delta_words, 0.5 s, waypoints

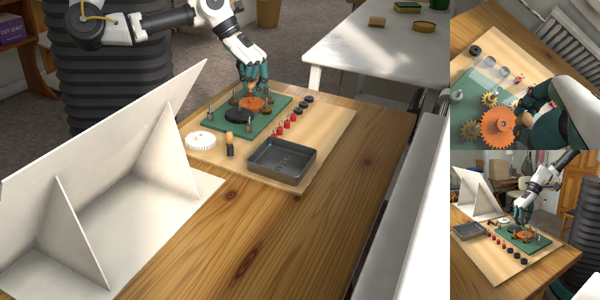R 70 465 998, 0 100 0, 86 0 -51, 11, tips 15 35 124, 25 59 125, 5 63 125, -10 40 59, -21 39 54. Base. Camera 550, 0 56 83, 100 -1 0

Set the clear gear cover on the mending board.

R right 40 up 20 near 20 ccw 1 close 11t502520492i496489496m500489495r499502497l500502498 B500500500
